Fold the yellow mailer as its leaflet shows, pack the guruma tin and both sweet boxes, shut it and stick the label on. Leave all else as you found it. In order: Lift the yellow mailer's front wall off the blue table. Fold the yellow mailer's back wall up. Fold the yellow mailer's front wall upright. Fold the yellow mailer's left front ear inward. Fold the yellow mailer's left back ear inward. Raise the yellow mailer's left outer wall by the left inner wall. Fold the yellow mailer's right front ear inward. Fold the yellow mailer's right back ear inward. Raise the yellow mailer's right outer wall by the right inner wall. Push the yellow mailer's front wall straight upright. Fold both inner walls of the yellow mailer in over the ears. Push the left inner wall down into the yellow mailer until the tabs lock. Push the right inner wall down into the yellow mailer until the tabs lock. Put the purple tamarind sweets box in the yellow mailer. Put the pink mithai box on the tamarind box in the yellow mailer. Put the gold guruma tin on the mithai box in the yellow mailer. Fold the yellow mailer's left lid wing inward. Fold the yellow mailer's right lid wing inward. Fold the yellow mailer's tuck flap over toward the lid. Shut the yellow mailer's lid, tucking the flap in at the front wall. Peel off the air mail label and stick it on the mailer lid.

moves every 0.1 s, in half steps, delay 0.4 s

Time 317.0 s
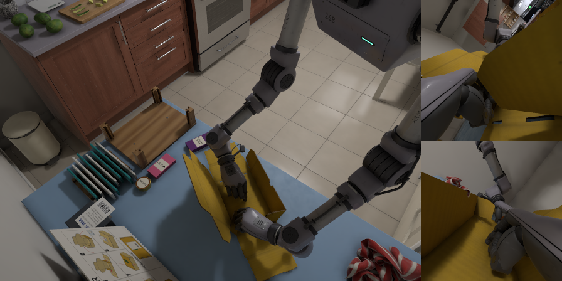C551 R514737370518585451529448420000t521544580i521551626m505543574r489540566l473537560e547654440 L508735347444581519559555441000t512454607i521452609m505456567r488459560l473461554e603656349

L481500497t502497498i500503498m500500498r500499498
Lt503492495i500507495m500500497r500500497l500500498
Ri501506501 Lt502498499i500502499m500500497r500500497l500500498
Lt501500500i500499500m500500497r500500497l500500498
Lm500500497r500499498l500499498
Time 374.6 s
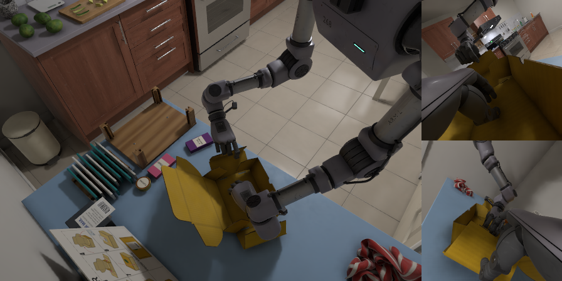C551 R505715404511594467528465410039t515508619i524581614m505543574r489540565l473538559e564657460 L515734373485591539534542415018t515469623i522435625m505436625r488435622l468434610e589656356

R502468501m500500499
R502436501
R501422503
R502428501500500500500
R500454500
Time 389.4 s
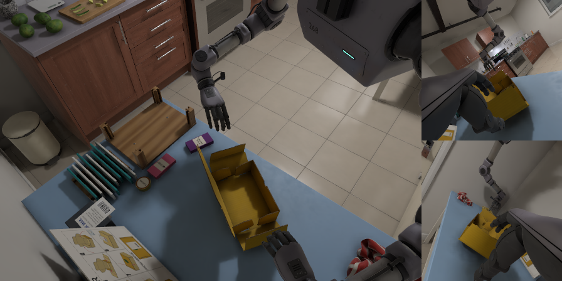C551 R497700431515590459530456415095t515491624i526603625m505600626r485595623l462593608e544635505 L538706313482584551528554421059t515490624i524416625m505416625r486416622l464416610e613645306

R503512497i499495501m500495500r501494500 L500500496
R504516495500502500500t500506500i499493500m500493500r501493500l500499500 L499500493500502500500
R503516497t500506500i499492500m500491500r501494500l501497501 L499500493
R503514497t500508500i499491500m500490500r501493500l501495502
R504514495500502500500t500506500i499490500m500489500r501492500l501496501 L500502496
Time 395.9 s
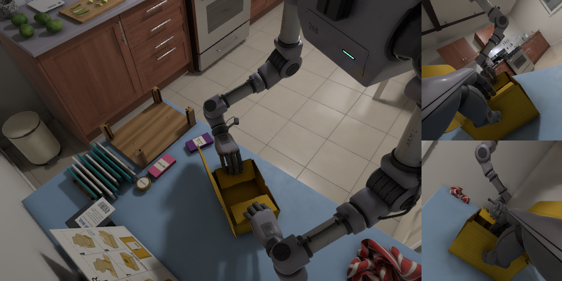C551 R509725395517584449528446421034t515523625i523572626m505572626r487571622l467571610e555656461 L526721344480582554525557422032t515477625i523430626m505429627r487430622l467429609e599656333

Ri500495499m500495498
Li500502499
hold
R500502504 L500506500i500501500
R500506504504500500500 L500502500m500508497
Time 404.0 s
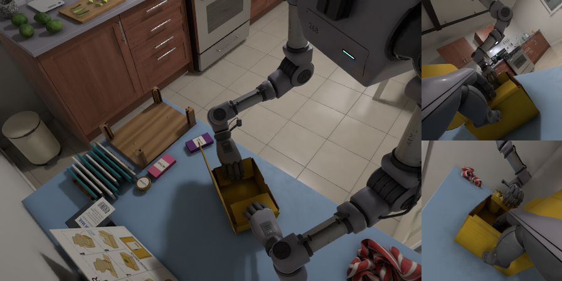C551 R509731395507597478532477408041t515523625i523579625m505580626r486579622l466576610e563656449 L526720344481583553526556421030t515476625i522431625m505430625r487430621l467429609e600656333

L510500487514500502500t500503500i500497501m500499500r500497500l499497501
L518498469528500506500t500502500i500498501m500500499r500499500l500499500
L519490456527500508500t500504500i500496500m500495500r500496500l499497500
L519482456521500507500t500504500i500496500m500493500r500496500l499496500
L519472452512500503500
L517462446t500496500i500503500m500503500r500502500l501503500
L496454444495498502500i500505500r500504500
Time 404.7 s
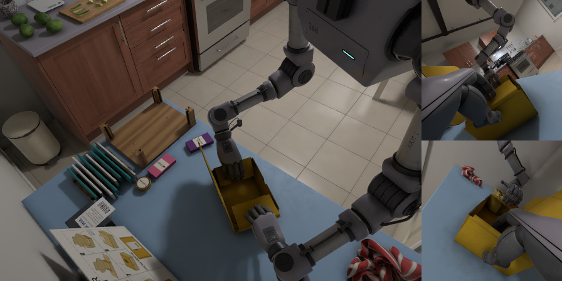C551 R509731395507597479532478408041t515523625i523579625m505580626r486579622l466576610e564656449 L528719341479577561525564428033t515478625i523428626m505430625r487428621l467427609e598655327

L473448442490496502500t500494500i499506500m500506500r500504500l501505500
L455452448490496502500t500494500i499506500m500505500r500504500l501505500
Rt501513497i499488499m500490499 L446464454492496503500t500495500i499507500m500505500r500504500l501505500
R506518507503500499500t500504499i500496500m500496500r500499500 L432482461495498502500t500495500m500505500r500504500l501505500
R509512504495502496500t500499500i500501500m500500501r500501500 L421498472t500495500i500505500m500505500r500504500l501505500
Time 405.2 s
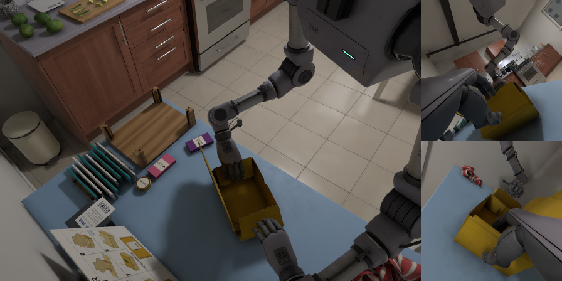C551 R509731395507597479532478408041t515523625i523579625m505580626r486579622l466576610e564656449 L531710326476571566523571433034t515478625i523428626m505428625r487427621l467427609e601651314

R508502506487502494500m500501500l500501500 L416504483m500505500r500504500l501505500
R506492507482500492500t501497499i499494500m500494499r500495500l500499500 L426506494t501493498i500506498m500502499r501506500
R500484509475500491500t501505499i500497500m500497499r500499500 L445508515t500499500i500501500m500502500
R495478511471500492500t501515497i500495499m500497499r500498500 L461510533i500499500
R498478514470500489500t502527493i499492499m500497499r500497499 L474514545
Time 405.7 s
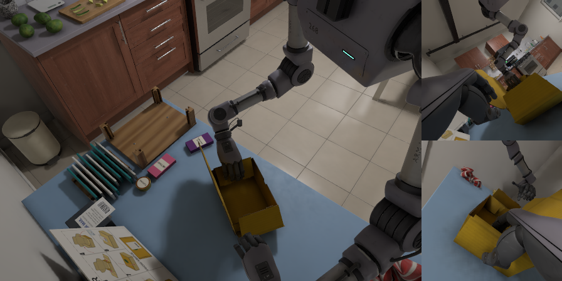C551 R509731395508597475531474409044t514522625i524581625m505581626r486579622l466576610e563656450 L513703314473574562523567429018t515470625i522437626m505436625r487433621l468435609e587648307

R496480514470500489500t503533488i499485497m500492498r500495499 L478512545
R494480513468500488500t502523491i499484497r500496499 L487508529
R495484515470500489500t501514495i499481495m500490498r500497500l500498500
R497492507483500495500t500505500i499485497r500498500l501495500
R499498502t499498503i500494499m500495500l501494500
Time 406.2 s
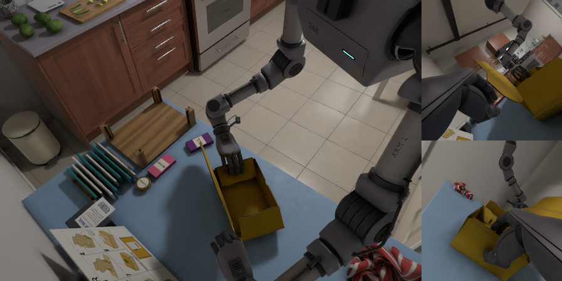C551 R510726397516587454528451417031t515531623i523577625m505577625r487576622l466575610e557655461 L499705319473574562523567430013t515467625i522440625m505439625r488439621l469438609e572647311

Rt499496503i500497500m500499501l501495500
R500504500500500500500t499493503i500499500l501496500 L500500500
Rt499492503i500501501m500501501r500500501
Rl500499500
Rt501497501i500502501m500501501
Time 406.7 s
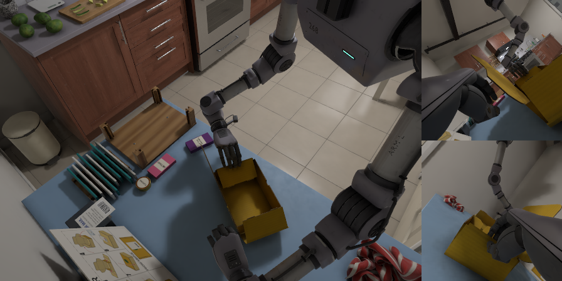C551 R509721399521575438524434429008t515545620i522567624m505568623r487571621l467571610e551655467 L498706323473574561523567429013t515467625i522439625m505439625r488439621l469438609e571648314

Rt501489501i500498500m500498500r500496500l500502500
Rt501488501i500500501m500500501r500499500l499504500
Ri500499500
Rt500497500i500498499m500498500r500499500l500500499
R503502497500498500500t500497500i500501499m500501499r500502500l500502500 L504500500
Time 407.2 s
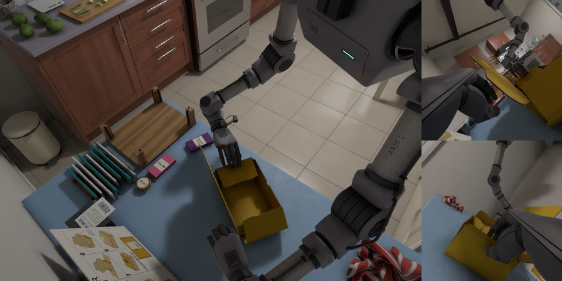C551 R509721399521575437524434429018t514536623i523570625m505570625r487571622l468567610e550655467 L498706323473574561523567429013t515467625i522439625m505439625r488439621l469438609e571648314

R505498493496498498500t500499500r500501500l500501500 L512500499500498500500
R508496491495498498500t500496500i500504500m500504500r500503500l499504500 L519500497
R509494489495498498500r500502500 L519498497500498500500
R506494492496498498500i500501500l500502500 L519498497
L516498498500498500500
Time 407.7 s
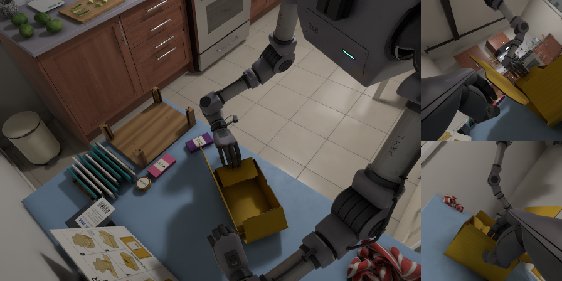C551 R509721398522575437524433430030t515525624i522569625m505570625r487570622l467570609e550655467 L498706323473574561523567429013t515467625i522439625m505439625r488439621l469438609e572648314

L519498502
Rm500499500 L520498504
L524498506
L523496508
L522496510
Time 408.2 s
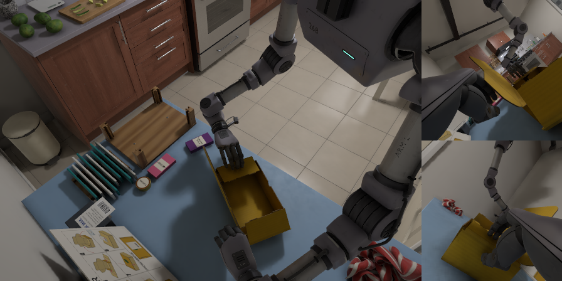C551 R510720397524572434524430433038t515520624i523573625m505574625r487573622l466574609e550655466 L503705322472574561525567430013t515467625i522439625m505439625r488439621l469438609e579650314

L522496510
Rm500499500 L525498509
L525500509
L517500505
Rm500499500
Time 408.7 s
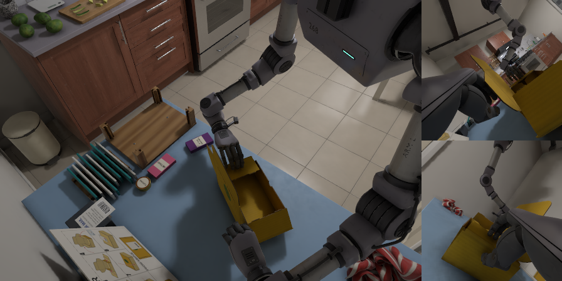C551 R510720397524572434524430433038t515520624i523573625m505573625r487573622l466574609e550655466 L509704324472574561525567430013t515467625i522439625m505439625r488439621l469438609e587651315

L500500500
hold
Ri500501500r500499500
R501504498502496501500t500501500r500498500l501498500
R504508495507488503500t500507499i500497499m500498499r500495500l501494500
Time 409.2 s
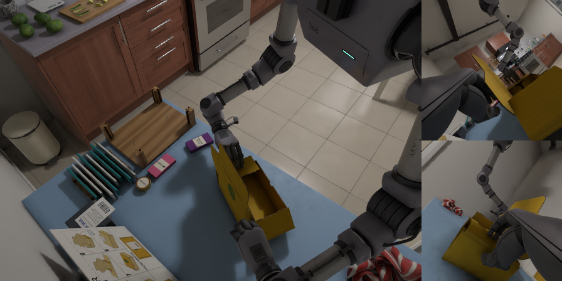C551 R510720397524572434524430432038t515520624i523573625m505573625r487573622l466574609e550655466 L513704326472574561525567430013t515467625i522439625m505439625r488439621l469438609e593652315

R506510492509488504500 L503500499500498500500
R507510488507492503500i500497500 L511500496500496500500
R507506488505496502500m500497500r500498500 L516500494500496500500
R506502487i500497500m500498500r500498499l500499500 L516500494500496500500
R504502491t501503500m500498500 L515500496500494500500
Ri500497500l500498500 L515500496
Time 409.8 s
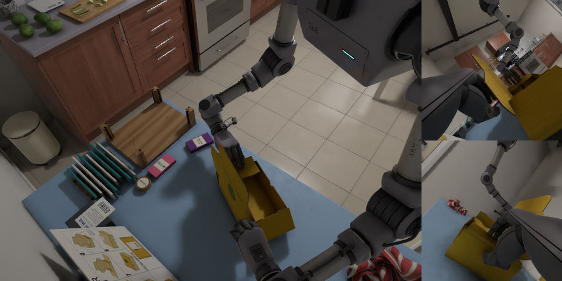C551 R511721396526575439530433431032t515524624i523571624m505572625r487569622l467569609e550656463 L513704326471574561525567430013t515467625i522439625m505439625r488439621l469438609e593652315

Ri500497500m500498500 L513500495500496500500
Rt500503500i500496500m500497500 L514500493500494500500
Rt500504499i500496499l500499500 L511500494
Rm500497499l500498500
Rm500497499r500500501
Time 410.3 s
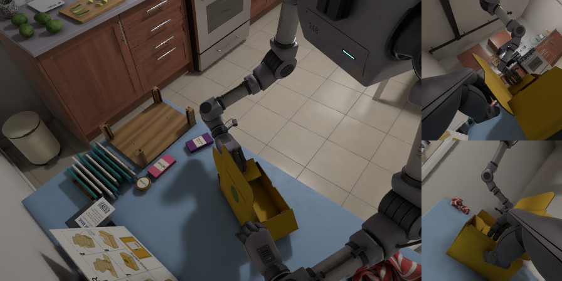C551 R512722394526576441532436430029t515526624i523570625m505570625r487567621l468567609e551656460 L517704324469574559528567431013t515467625i522439625m505439625r488439621l469438609e599651314

hold
Rt501503500i500498500
Rt501502500r500498499
R500506500m500498500
R500508500t501501500i500499500r500499500
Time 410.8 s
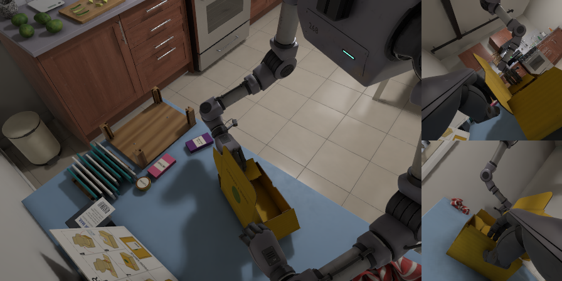C551 R512722394526576441532435431028t515526623i522569625m505570625r487567621l468565609e551656460 L519704323468574558530567432013t515467625i522439625m505439625r488439621l469438609e602651313

Rt501500501r500501500
Rt500499501i500499500
R500508500t500499500
Ri500499500m500498500
hold
R500506500
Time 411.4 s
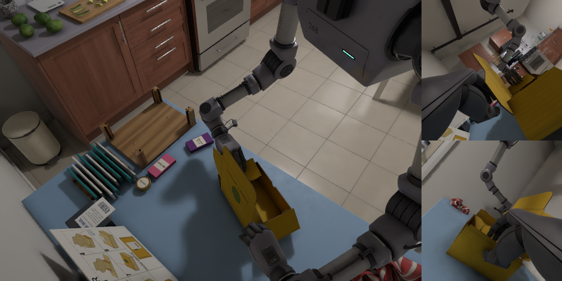C551 R512722394526576441532435431029t515526624i523570625m505570625r487568622l468564609e550656460 L519704323468574558530567432013t515467625i522439625m505439625r488439621l469438609e602651314

Rt500499500m500498499r500501500l499506500
R500500500500500500500r500502500
Rl499505500
hold
Rm500498500
Rr500499500
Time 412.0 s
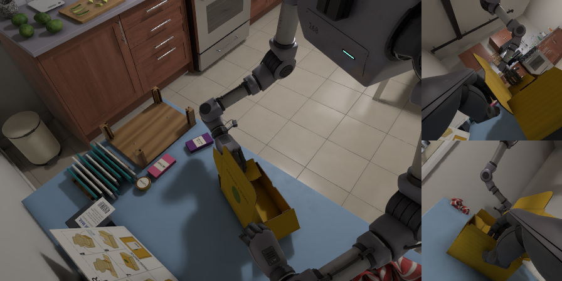C551 R512723393527576441532435431031t515525624i523571626m505571626r487569622l468566609e550656460 L519704323468574558530567432013t515467625i522439625m505439625r488439621l469438609e602651314

hold
R500504500
R500506500
R500506500i500498499
R500508500m500497499
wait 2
Rm500496500
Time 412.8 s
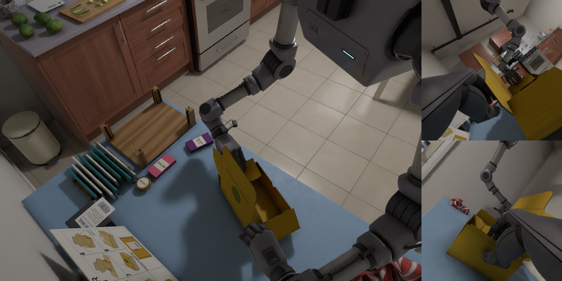C551 R512723393527576440532435431031t515524624i523570626m505571625r487570622l467571609e550656460 L519704323468574558530567432013t515467625i522439625m505439625r488439621l469438609e602651313

R500508500i500497500m500495500
hold
Ri500496500
Rm500494499
hold
Ri500495500m500493499
Ri500495499 L493498486
L486496468r500499500l500499500
Rm500493498 L502494455t500502500i500498500m500498500r500498500l500498500
Rm500493498 L529494449t500501500i500499500m500499500r500499500l500499500
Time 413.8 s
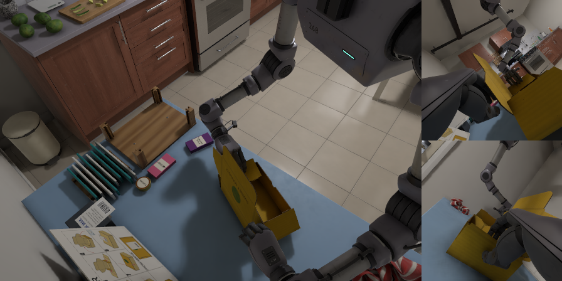C551 R512723393527575440532434432032t515524624i523571626m505572626r487570622l467571609e549656460 L519704323468574558530567432013t515467625i522439625m505439625r488439621l469438609e602651314

Rm500492498 L549494447t500504500i500496500m500496500r500497500l499497500
R501510503 L556494448t500500499i500499500m500499500r500499500l500499500
R501508503 L563500466497500497500t500503500i500497500m500497500r500497500l499497500
Ri500495499m500492498 L570504489494498493500t500506500i501495500m500495500r499494500l499495500
Rm500492498 L577508508492498492500t500509500i501491500m500491500r499491500l498492500
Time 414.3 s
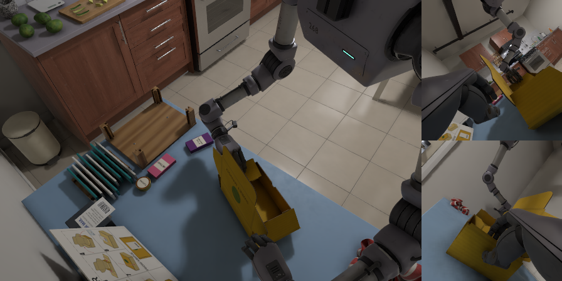C551 R512723393527575440532434432031t515524624i523570625m505571625r487570622l467571609e549656459 L522703313467574558530567432015t515469625i522438625m505438625r488438621l469437609e601648307

L580510517489498491500t500511500i501490500m500490500r499490500l498490500
Ri500495500 L584512524490498489500t500511500i501489500m500489500r499489500l498490500
Rm500491498 L579514524490498489500t500511500i501489500m500489500r499489500l498490500
L553520519492498492500t500508500m500492500l498493500
L517530512t500505500l499496500
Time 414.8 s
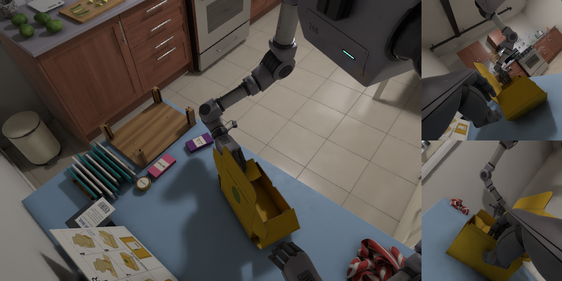C551 R512723393527575440532434432031t515524624i523570625m505571625r487570622l467571609e549656459 L541703308471579554534561429032t515477624i523429625m505429625r487429621l467428609e616642301

L499536508
L497538507
L494534508
L493532512502500501500i500499500r500499500
Rm500491497 L490526518507500503500
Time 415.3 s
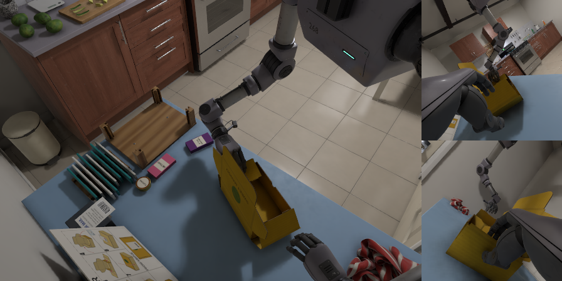C551 R512723393527575440532434432031t515524624i523570626m505571626r487570622l467571609e549656460 L555710313475584548539554426058t515490625i524417625m505416625r486417621l464416610e631636302

L487518525511500505500
Rm500490497 L484512532514500508500t500501500i500499500m500499500r500499500l500499500
Ri500495498 L482510536516500509500
L481510539518500508500t500501500i500499500m500498500r500499500l500499500
L480508541518500508500t500501500l500499500
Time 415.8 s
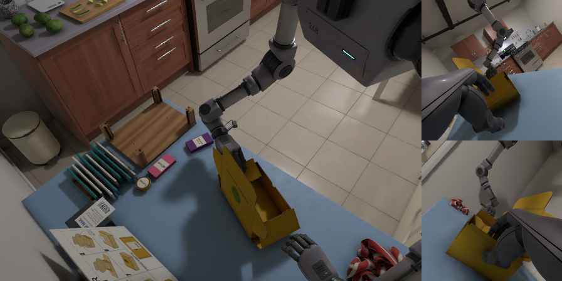C551 R512723393527575440532434432031t515524624i523570626m505571626r487570622l467571609e549656460 L553718316474582551538558428059t515490625i524416625m505416625r486416621l464416610e624643308

Ri500496499 L479508543516500509500t500501500i500499500r500499500
L477508542516500509500
Ri500496500 L481504533511500505500
Rt500500501 L488498523i500501500m500501500r500501500l500501500
L494496515
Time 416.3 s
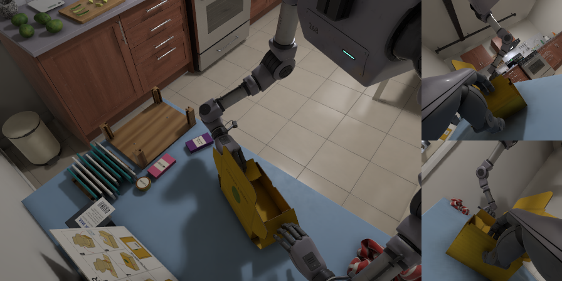C551 R512723393527575440532434432031t515524624i522569625m505570625r487570622l467571609e549656459 L548720327467570563533571438061t515491625i524415625m505414625r486415621l464414609e615649314

Rm500490497 L495498511t500499500m500501500
L494494515t500498500i500501500r500502500l500502500
Rt500500499 L490490522496500498500t501490500i500505500m500502500r500505500l501505500
L486490527493500497500t501481498i499510499m500505499
L485492530492500494500t502474496i499514499m500509499r500505500l501505500
